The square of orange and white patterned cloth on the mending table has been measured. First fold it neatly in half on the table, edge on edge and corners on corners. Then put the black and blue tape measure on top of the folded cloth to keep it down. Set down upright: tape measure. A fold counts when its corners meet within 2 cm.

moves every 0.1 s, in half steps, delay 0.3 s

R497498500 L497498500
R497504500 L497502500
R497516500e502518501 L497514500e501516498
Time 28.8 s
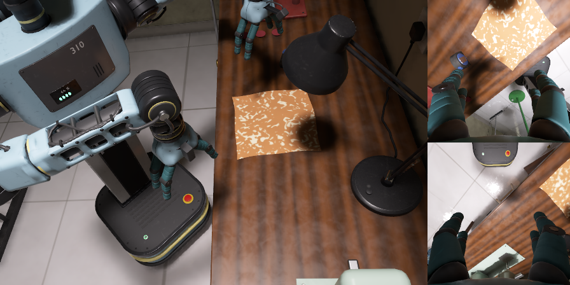C554 R465653343500600500572500569112t519434631i519566631m481566631r481434631e392609320 L510657443500600500428500431112t519566631i519434631m481434631r481566631e476634503

R497532500e502534501 L497532500e500532500
R497550500e500548500 L497550500e499546502
R497556500e500554500 L497558500e499552502
R497558500e500556500 L497558500e499554502
R497556500e502556501 L497554500e500554500
R497554500e502554501 L497552500e500552500
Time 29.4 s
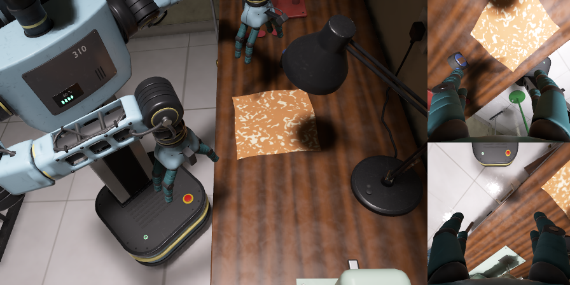C554 R465661343500600500572500569112t519434631i519566631m481566631r481434631e392616320 L510665443500600500428500431112t519566631i519434631m481434631r481566631e476641504

R497548500e502552501 L497548500e501550498
R497546500e502550501 L497546500e501548498
R497546500e502548501 L497544500e501546498
R497542500e502544501 L497540500e503544500
R496528499e500536503 L497528500e505536497
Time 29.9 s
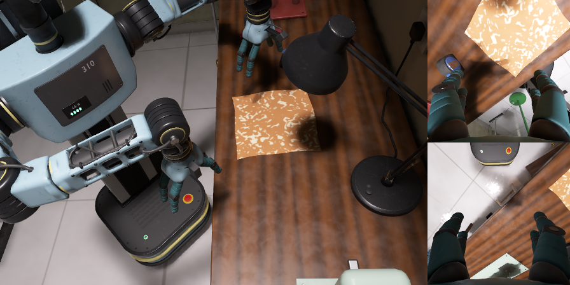C554 R465673343500600500572500569112t519434631i519566631m481566631r481434631e392627320 L511676443500600500428500431112t519566631i519434631m481434631r481566631e476653504

hold
hold
hold
hold
hold
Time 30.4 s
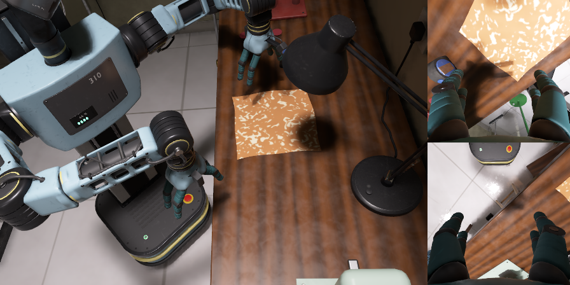C554 R465678343500600500572500569112t519434631i519566631m481566631r481434631e392633320 L510682443500600500428500431112t519566631i519434631m481434631r481566631e476659503

R502502510504508498500t500512500i500488500m500488500r500512500 L500500497500496500500t500488500i500512500m500512500r500488500
R506504521508516496500 L504502495500494500500
R513506534513528493500t500511500i500489500m500489500r500511500 L510504490500488500500t500489500i500511500m500511500r500489500
R517508545519538492500t500510499i500490499m500490499r500510499 L514508489500484500500t500489499i500510499m500510499r500490499
R523510557524550489500t500504500i500497500m500497500r500503500 L518510484501480498500t500495500i500503500m500503500r500497500
R527512566530558488500t500509501i500486501m500486501r500514501 L522510482500476497500t500491501i500514501m500514501r500486501
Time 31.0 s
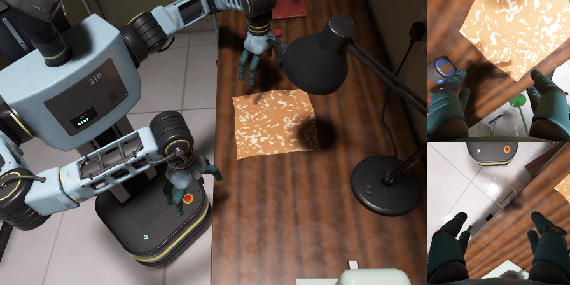C554 R466679345501600503576498565095t519445632i519556632m481556632r481444632e393634321 L511682443499600500429500429096t519555631i519444632m481444632r481556632e477659503

R529512572533562485500t500504500i500496500m500496500r500504500 L525512479498474499500t500496500i500504500m500504500r500496500
R530514574533564485500e497522495 L525512479498472499500i500504500m500504500r500496500
R529514575533566485500t500505500i500493500m500493500r500507500e497516495 L525512479498472499500t500495500i500508500m500508500r500492500
R529514575534566487500t500518499i500473497m500473497r500527497 L525512479500472497500t500482499i500527497m500527497r500473497
R529514575535566485500t500505500i500493500m500493500r500507500 L525510479501474498500t500501500i500500499m500500499r500500499
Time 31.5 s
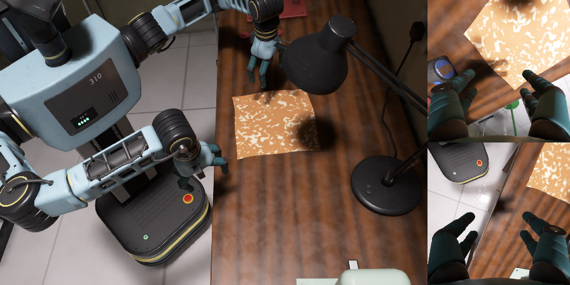C554 R472681359513597519594482528074t519455632i519545632m481545632r481455632e394639321 L516685439499600500442500419074t519545632i519455632m481455632r481545632e480655501

R531514577534564484500t500495499i500506499m500506499r500494499 L525512479500474500500
R529514578534564484500t500489500i500515500m500515500r500485500 L525512479498474499500
R529514578534564484500 L525512479498472499500i500492500m500492500r500508500
R529514578535564485500 L525512479498472499500
R529514578534564484500 L525510479500474497500
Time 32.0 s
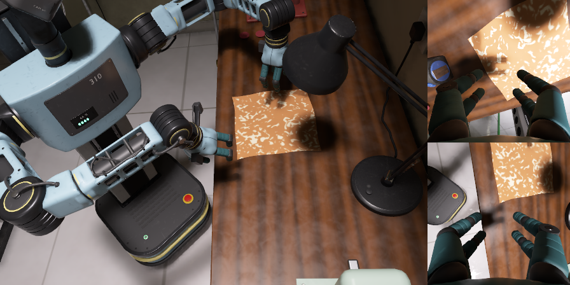C554 R480685377537588530591472470066t519458631i519540631m481540631r481460631e394642321 L523688434499600500461500408069t519544631i519458631m481458631r481542631e484651497

R528514580534564484500 L526512480500474497500
R528514580534564484500e535506539 L526512480500474497500
R530512581534564484500 L525512479500474500500
R530512581533564485500 L524510481500474500500
R526512576530560486500 L524510481498474499500
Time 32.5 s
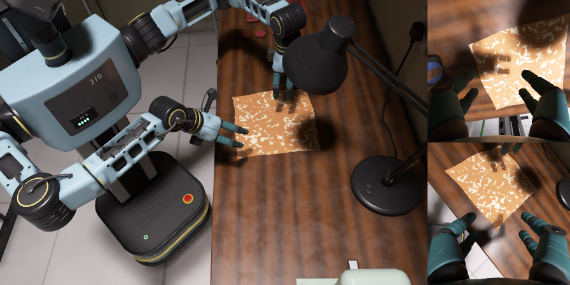C554 R488688393560576526562477425073t519455631i519545631m481545631r481455631e399644326 L529691430500600500481500402074t519545631i519455631m481455631r481545631e487647493

R524510569527556486500 L521510484500476497500
R522508559524548486500 L517508485500480497500e509476479
R518508551520542488500e528552564 L513506487500484497500e508480484
R514506537515532491500e520552555 L510502490498488499500
R510504529511524493500e511548543 L506502492500490500500
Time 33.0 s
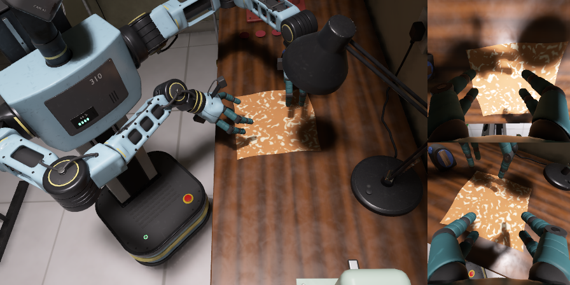C554 R494690408573567514526491404073t519455631i519545631m481545631r481455631e409651340 L534694426499600501498500400074t519545631i519455631m481455631r481545631e490642488

R505502517507514495500
hold
L498498499
hold
hold
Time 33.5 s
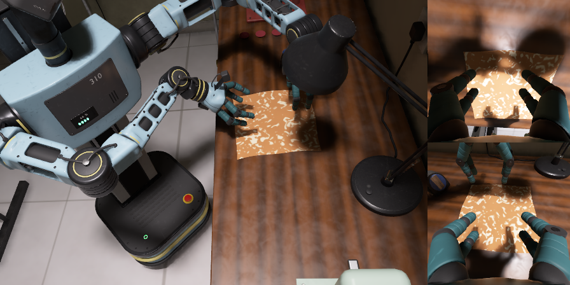C554 R497692414578562505507500400073t519455631i519545631m481545631r481455631e411659348 L537695424500600500506501400074t519545631i519455631m481455631r481545631e491640486

hold
hold
R496498499 L494496501
hold
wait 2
R497498500
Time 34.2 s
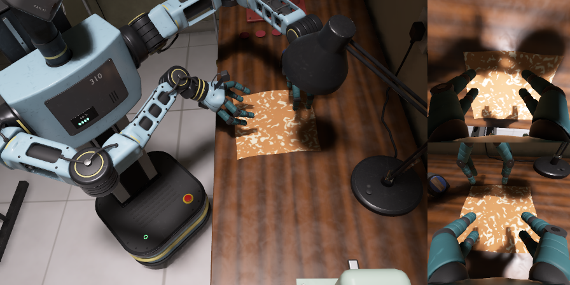C554 R497692414579562505506500400073t519455631i519545631m481545631r481455631e411659348 L536694424500600500506500400074t519545631i519455631m481455631r481545631e491640486

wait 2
R497512500500502500500e499518507 L497512487
R497528500e495540509 L497528475498502499500
R497544500e493556512 L498544465e514478470
R497552500500502500500e489562514 L499552463500502500500e515474463
R496554499e485562516 L498552470500502500500e512478463
R496552499500502500500e485558516 L498550480e510486472
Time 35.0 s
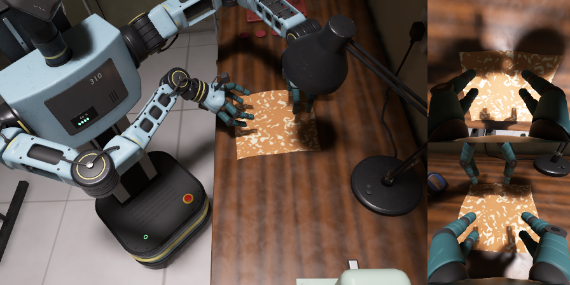C554 R497697414579562504505500400073t519455631i519545631m481545631r481455631e410664349 L536700420500600500505500400074t519545631i519455631m481455631r481545631e493639483

R497542500e486548514 L497542487e505492481
R497532500e490538512 L498530493e504492488
R497518500 L498516496
L498506499
hold
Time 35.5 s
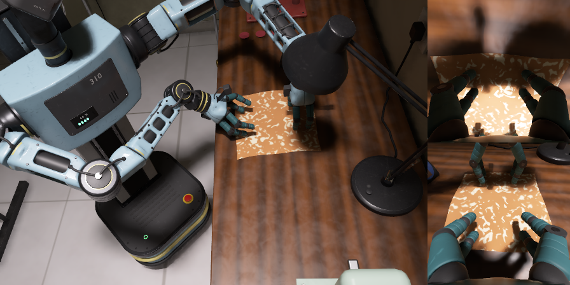C554 R497706414578562503504500400073t519455631i519545631m481545631r481455631e407675351 L537709416499600501504501400074t519545631i519455631m481455631r481545631e495635477

hold
Rt500506500i500494500m500494500r500506500 Lt500494500i500506500m500506500r500494500
Rt500512500i500488500m500488500r500512500 Lt500488500i500512500m500512500r500488500
hold
Rt500512500i500488500m500488500r500512500 Lt500488500i500512500m500512500r500488500
Rt500511500i500488500m500488500r500512500 Lt500488500i500512500m500512500r500488500
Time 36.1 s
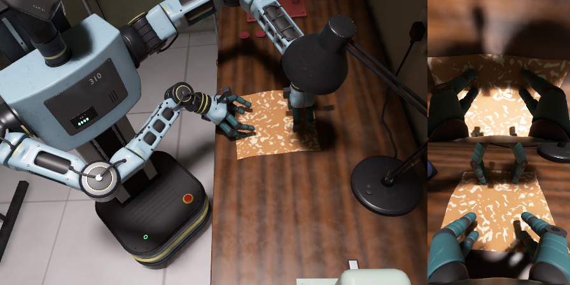C554 R496706414579562503504500400069t519458631i519543631m481545631r481456631e407677352 L537710416500600500504500400071t519543631i519456631m481457631r481543631e495635477

Rt500505500i500495500m500488500r500512500 Lt500494499i500509499m500509499r500491499
Rt500505500i500495500m500488500r500512500 Lt500481495i500529491m500529491r500471491
Rt500505499i500494499m500494499r500506499 Lt500470488i500544478m500544478r500456478
Rt500515496i500479494m500481495r500519495 Lt500470487i500542476m500542476r500457476
Rt500522492i500467486m500468488r500532488 Lt500482493i500523488m500523488r500476488
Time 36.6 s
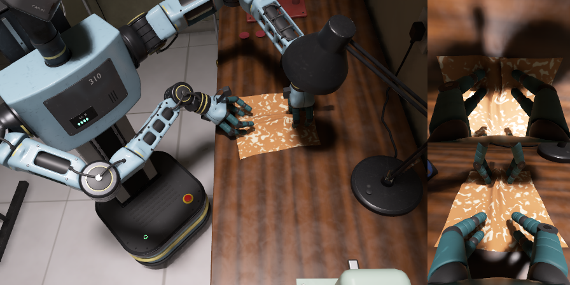C554 R496706414579562503505500400038t519473631i519528631m481532631r481468631e407677352 L537709416500600500504500400039t519527631i519472631m481472631r481528631e495635477

Rt500518493 Lt500490498i500511497m500515495r500485495
Rt500489503i500513504m500507503r500494503 Lt500496501i500503501m500507499r500493499
Rm500518507r500483507 Lt500498501i500501502m500504500r500497500
Ri500520507m500521507r500480507 Lt500499501i500499502m500502501r500499501
Rm500517504r500483504 Lt500500501i500497502m500500501r500501501
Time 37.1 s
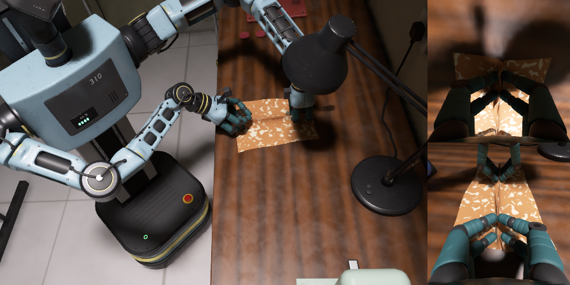C554 R496707414578562503504500400000t519492626i519503623m481508625r481492625e407677352 L537710416500600500504500400000t519510627i519494625m481492626r481508626e495635477

Rm500513502r500486502 Lt500501501i500497502m500499502r500502502
Rr500489501 Lt500501501i500497502m500498501
Rr500491501 Lt500502501i500497502m500497501r500503502
Rr500494501 Lm500497501
Rm500504501 Lt500502501i500498501r500502501
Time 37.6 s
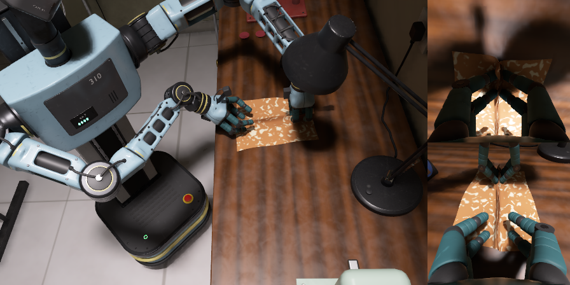C554 R496706414579562503505500400032t519476631i519524631m481527632r481473632e407677352 L537710416500600500504500400003t519510629i519491629m481491629r481510629e495635477

Rm500503501r500497501 Li500497501r500502501
Rt500505500i500495500m500497500r500503500 Lt500498500i500504499m500505499r500496499
Rm500494499r500506499e498508506 Lt500487494i500519490m500520490r500481490
L497500500t500477487i500533477m500534477r500467477
Rt500505500i500495500r500507499 Lt500474483i500537470m500537470r500463470
Rt500505500i500496500
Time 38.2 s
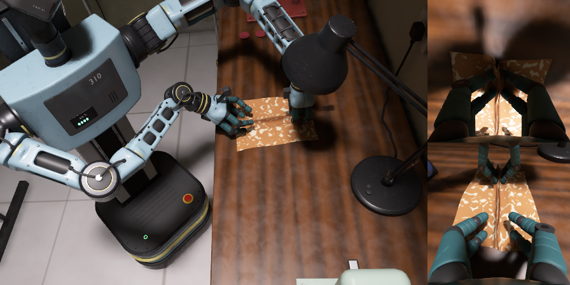C554 R496706414579562503505500400028t519478631i519522631m481528632r481472632e407677352 L537710416500600500504500400004t519510629i519490629m481490629r481510629e495635477

Ri500496500m500494500r500505500
Rt500505500i500496500m500500499r500505500
Rt500505500i500496500m500501500r500505500 L500498500
Rt500505500i500496500r500506500
Rt500505500i500496500
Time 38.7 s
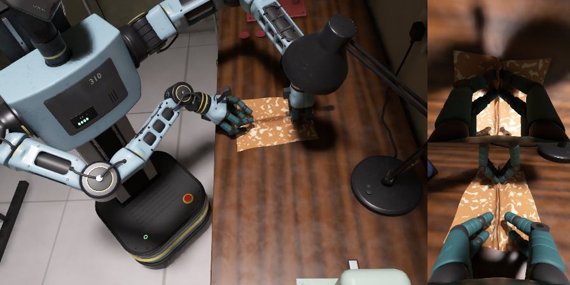C554 R496706415579562504505500400015t519485631i519516631m481525631r481476631e407678352 L536710416500600500504500400000t518509629i519493628m481493629r481508628e495635477

Rt500505500i500496500r500506499
Rt500505500i500496500r500507499
Rt500505500i500496500
Rt500505500i500496500
Rt500505500i500495500r500506500
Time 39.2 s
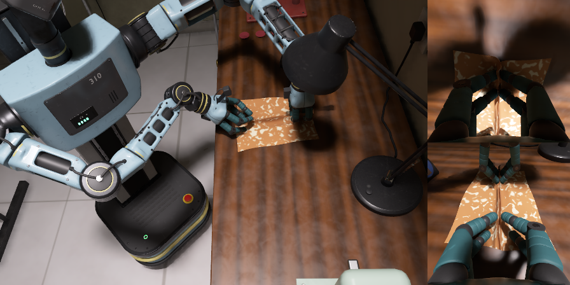C554 R496706415579562504505501400000t519493631i519510631m481526631r481479632e406678352 L537710416500600500504500400000t518509629i519493628m481493629r481508628e495635477

Rt500505500i500499500
Rr500506499
Ri500499499r500507499
Rr500507499
hold
Rr500506500
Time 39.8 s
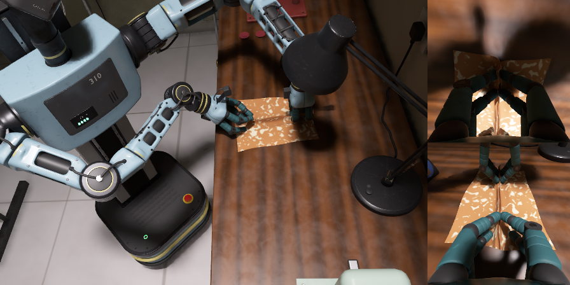C554 R496706415579562504505501400000t519497632i519511632m481526631r481482632e406678352 L537710416500600500504500400000t518509629i519493628m481493629r481508628e495635477

Rr500507499
hold
Rr500508499
hold
R500502497r500507499
R498500499r500508499
Rr500508499e504492501
Rr500507499
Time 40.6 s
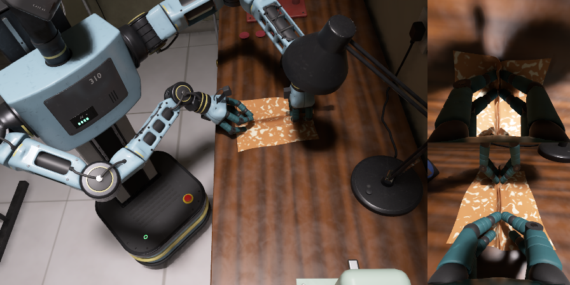C554 R496706415579562504505501400000t519498632i519511632m481526631r481488632e406678352 L537710416500600500504500400000t518509629i519493628m481493629r481508628e495635477

Rr500507499
Rr500507499
Rt500507496i500489495m500492498r500508496
Rt500517490i500474486m500475492r500521487
Rt500526481i500460472m500460480r500532473
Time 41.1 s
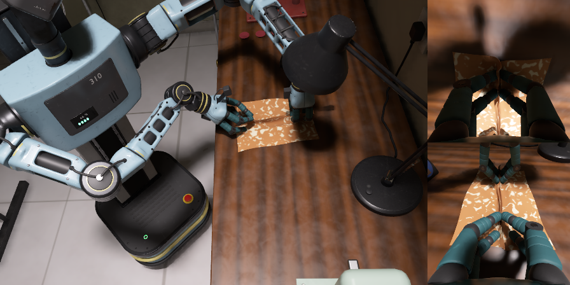C554 R496706415578562504504500400000t519498632i519511632m481526631r481496631e407677352 L537710416500600500504500400000t518509629i519493628m481493629r481508628e495635477

Rt500530475i500455461m500459473r500534467
Rt500530476
Rt500529477
R499496502 L496494502
R499490502500496500500 L495488506500496500500
R499480502500494500500 L496478512500494500500
R499470502500492500500 L497470516500492500500
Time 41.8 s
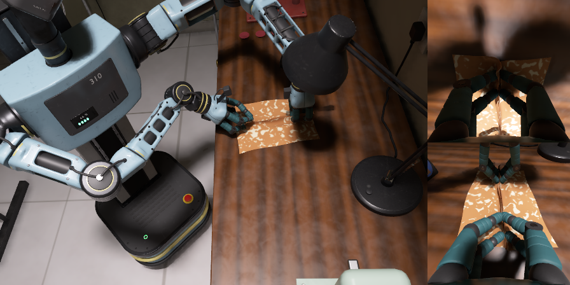C554 R496706415578562503504500400000t519501630i519510632m481518629r481503628e407677352 L537710416500600500504500400000t518509629i519493628m481493629r481508628e495635477

R502462501501490498500 L498458519500488500500
R503452500501484498500 L499450520500484500500
R507442495500478497500e505470478 L501440524501480498500
R509432492498474499500 L504432527501476498500
R514432486500472500500 L505432525500472500500
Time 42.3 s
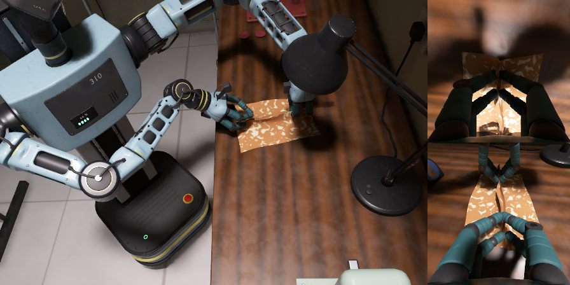C554 R497701415578562508510500400000t519501630i519510632m481518629r481503628e407674350 L537704419500600500510500401000t518509629i519493628m481493629r481508628e493635481

R516438480500470500500 L506438521500468500500
R520450475500466500500 L509450515502466501500
R521460471500464500500 L508462509502464501500
R521470471501466498500 L499478489503474503500e499454476
R521478471501472498500 L501484493502476501500e483400463
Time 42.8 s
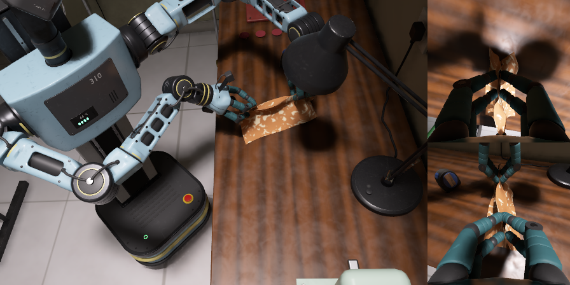C554 R500688413575562523529500404000t519501630i519510632m481518629r481503628e408668344 L538691424500600499530499404000t518509629i519493628m481493629r481508628e491635485

R520484472501478498500 L506480505501476498500e473386463
R518484471501478498500 L512476517500472497500e471406469
R525484466500474500500 L510478513500470497500e473420460
R533482457500472500500 L509480505500468500500e474422443
R535482454500472500500 L508480499500470500500e477430437
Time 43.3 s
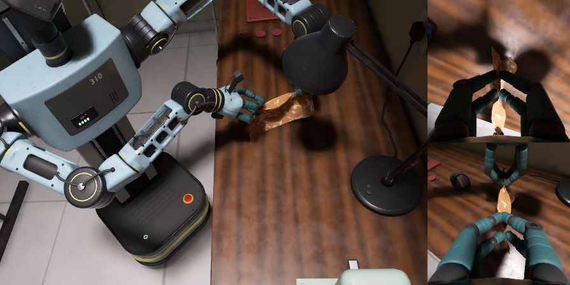C554 R505683407568562539550500413000t519501630i519510632m481518629r481503628e407665341 L540686423499600500548501412000t518509629i519493628m481493629r481508628e488618479

R531484456501474498500 L508482496501472498500e480446442
R525486466500478497500 L507486498501478498500e485464455
R517490475500484497500 L506490499501484498500e491476464
R509494486 Le495488478
hold
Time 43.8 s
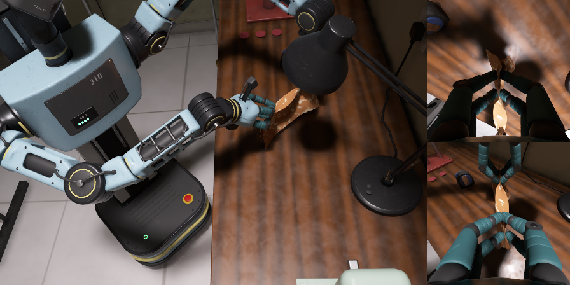C554 R512679399559562552566501425000t519501630i519510632m481518629r481503628e410661345 L542682424500600500566500425000t518509629i519493628m481493628r481507628e483605468

L496496499
R497498500500500500500
hold
hold
hold
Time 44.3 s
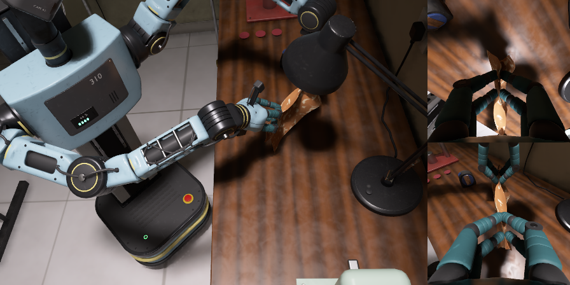C554 R514679396556562555570500429000t519501630i519510632m481518629r481503628e410660346 L543681424500600501570500428000t518509629i519493628m481493628r481507628e482603466

hold
hold
hold
hold
hold
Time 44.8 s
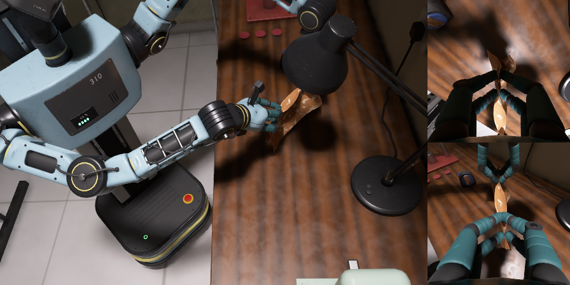C554 R514679397556562555570500429000t519501630i519510632m481518629r481503628e410660346 L543681424500600501570501428000t518509629i519493628m481493628r481507628e482603466

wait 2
R494502501495500496500 L496502502495498496500
R493508502492500494500 L493508505489498491500e487492515
R487516507487500487500 L488516511483500483500e476486529
R480522515483498483500 L482522516476500478500e466480542
R471530520479498478500 L475528524473498473500e456482554
R464534528478498477500 L466532532472498472500e449484562
R457538537478496477500 L460536540472496472500e446488567
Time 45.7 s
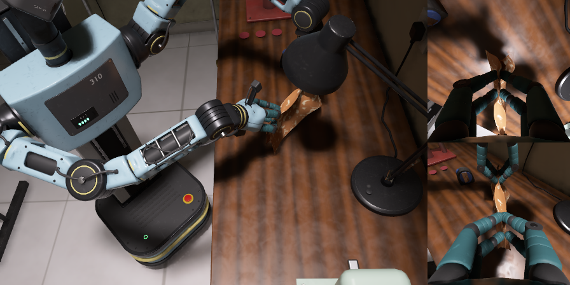C554 R513681397560562551570491429000t519501630i519510632m481518629r481503628e409662344 L542684425508599492570489429000t518509629i519493628m481493628r481508628e478601470

R453538545478496479500 L453536545473496473500e444492565
R451536548481496482500 L448536548476496478500e447496555
R451534548486496486500e489514488 L447532549483498483500
R452532546490494490500e491518495 L448532548487496487500
R453532545494494492500e493520499 L450532549490496490500
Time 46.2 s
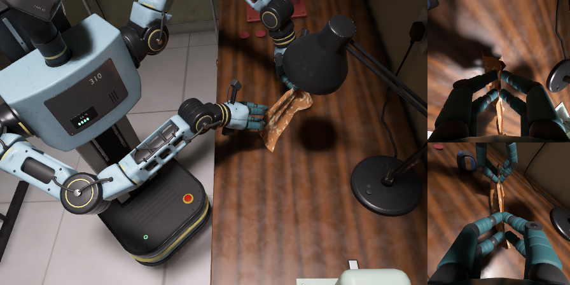C554 R505689405569558542567468434000t519501630i519510632m481518629r481503628e405668338 L534692433528592473566461436000t518509629i519493628m481493628r481508628e466598484

R455532546494496495500 L451534548492496494500
R455534546495496496500 L451534548495496496500
R455532546497496497500 L451532548
R456530544498496499500 L452530546498496499500
R460526540500496500500 L456526541
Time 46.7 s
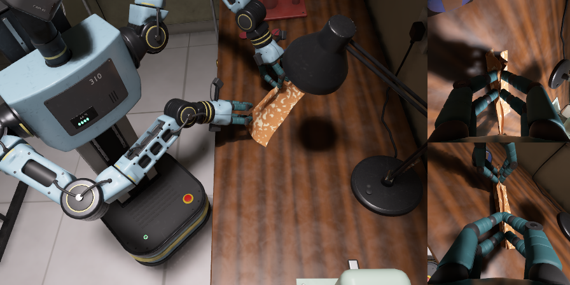C554 R495696415572557541567460438000t519501630i519510632m481518629r481503628e403672337 L524699444536587467564451441000t518509629i519493628m481493628r481508628e457598491

R464520535500496500500 L461520538
R473514527 L469514529503498500500
R478510521 L477508522502498501500
L486504511
hold
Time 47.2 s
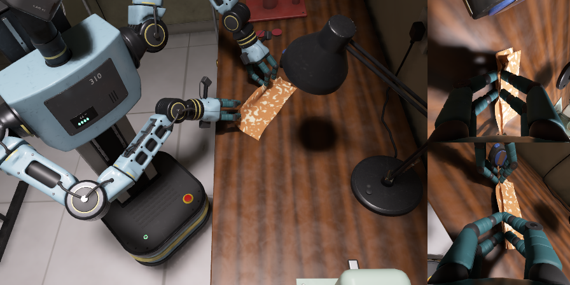C554 R487702423571556542569459440000t519501630i519510632m481518629r481503628e401678339 L515705452538586466565450443000t518509629i519493628m481493628r481508628e451599495

L496500502
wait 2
R497492500 L497490500500502500500e489510514
R497486500 L497482500500504500500e475520531
R497478500 L499474502501506498500e463530545
R497474500 L499470502500506497500e461538548
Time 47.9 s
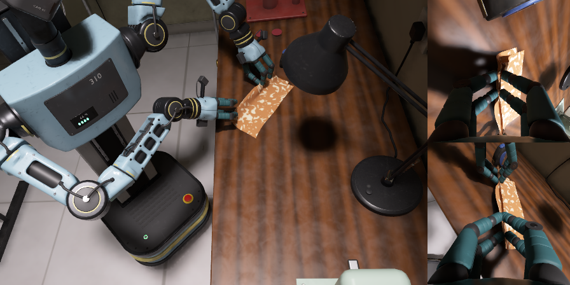C554 R486703424571556543569459440000t519501630i519510632m481518629r481503628e401679340 L513705454537587467565451443000t518509629i519493628m481493628r481508628e449599496

R497474500 L499470502498506499500e463538542
R497478500 L497474500500506500500e471532533
hold
R498492499 L498490499
hold
